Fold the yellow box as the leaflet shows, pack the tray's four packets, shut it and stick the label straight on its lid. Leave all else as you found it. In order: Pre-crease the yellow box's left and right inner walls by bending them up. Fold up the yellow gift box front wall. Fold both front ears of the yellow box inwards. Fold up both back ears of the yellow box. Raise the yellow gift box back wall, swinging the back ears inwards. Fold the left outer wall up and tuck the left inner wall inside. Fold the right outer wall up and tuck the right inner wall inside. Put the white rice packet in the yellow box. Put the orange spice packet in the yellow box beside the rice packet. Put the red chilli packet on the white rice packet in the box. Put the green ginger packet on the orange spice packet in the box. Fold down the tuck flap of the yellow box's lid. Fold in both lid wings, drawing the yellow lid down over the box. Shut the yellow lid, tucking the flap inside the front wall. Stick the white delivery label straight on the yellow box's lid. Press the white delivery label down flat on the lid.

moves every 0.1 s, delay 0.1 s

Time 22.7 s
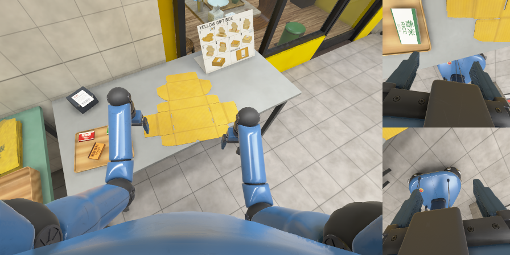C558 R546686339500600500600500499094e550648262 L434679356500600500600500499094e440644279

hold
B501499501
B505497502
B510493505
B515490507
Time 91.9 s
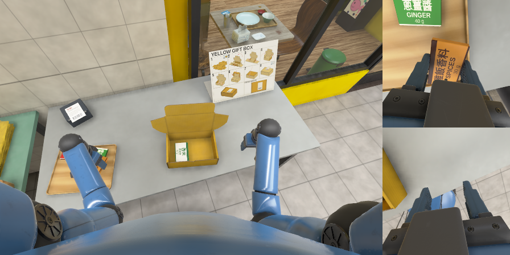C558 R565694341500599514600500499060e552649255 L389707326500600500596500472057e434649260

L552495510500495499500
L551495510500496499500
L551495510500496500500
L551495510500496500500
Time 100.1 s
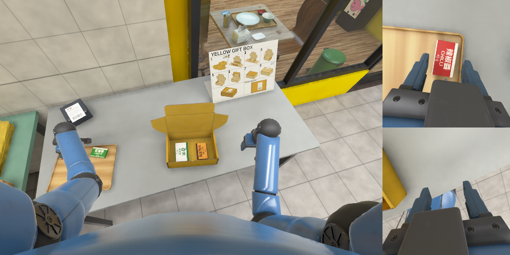C558 R565694341500599514600500499060e552649255 L338710344450587500500500600062e414638284

L498517500
L500504498
L501501492
L501501488
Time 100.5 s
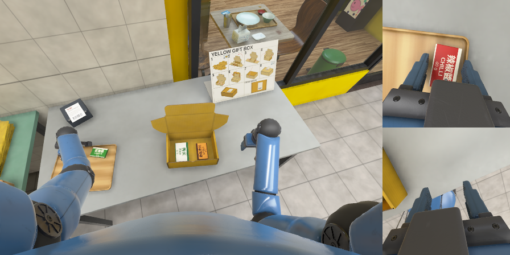C558 R565694341500599514600500499060e552649255 L336718344450587500500500600062e411634287

L500504492
L500506498
L500507500
hold
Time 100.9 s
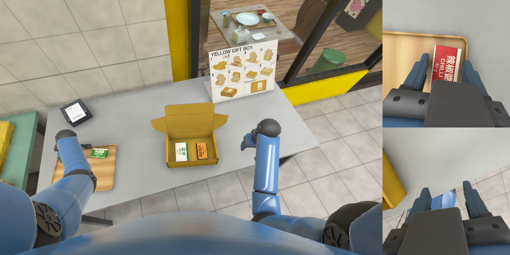C558 R565694341500599514600500499060e551649256 L336718342450586501500499600061e412636285

hold
L500502500
L500499500
L500499498
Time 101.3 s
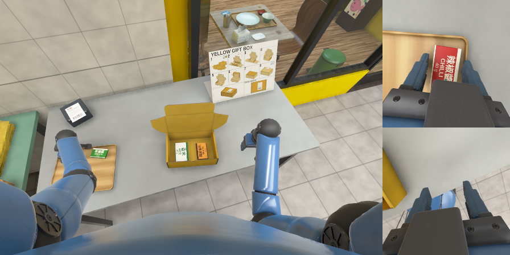C558 R565694341500599514600500499060e552649255 L336718342450587501500499600062e412636285

L500499494
L501501493
L501503495
L500505497
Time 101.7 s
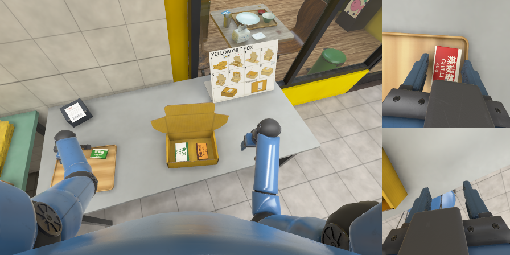C558 R565694341500599514600500499060e552649255 L336718340450587500500500600062e413637283

L500507498
L500507498499500499497
hold
hold
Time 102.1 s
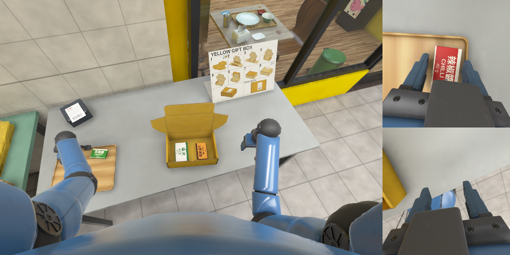C558 R565694341500599514600500499060e551649255 L335718340450586501500498600062e412637283

L500507497498500499497
hold
L500506497497500500497
hold
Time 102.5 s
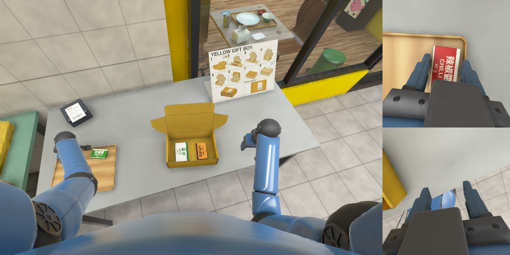C558 R565694341500599514600500499060e551649255 L335718341450587502500497600056e412637283

L501507497498500499497
hold
L501507497497500499497
hold
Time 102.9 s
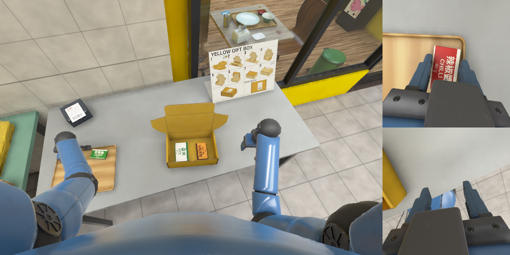C558 R565694341500599514600500499060e551649255 L336718340449586502500497600051e413638283

hold
hold
hold
L500502499
L500496501
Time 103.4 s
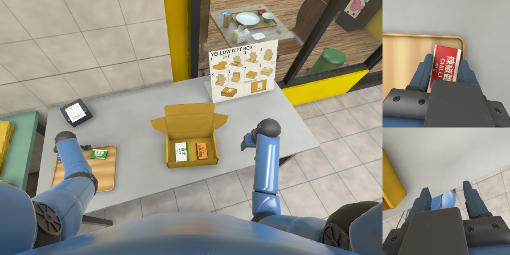C558 R565694341500599514600500499060e551649255 L336718340449586502500498600050e413637283

L501489502
L501483501
L503481499
L503482498
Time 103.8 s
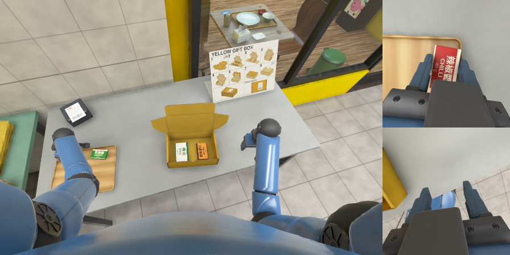C558 R566694341500599514600500499060e552649255 L337713340450587500500500600049e414638282

L501489499
L500497500
hold
hold
